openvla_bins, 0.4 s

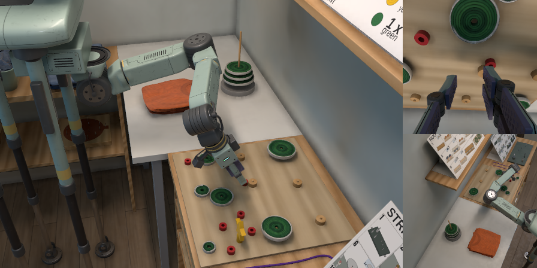R 107 116 1227, 45 62 65, -30 -58 76, 36. Base. Camera 1728, 0 -80 -60

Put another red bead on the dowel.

130 174 99 128 128 128 76 128 128 128
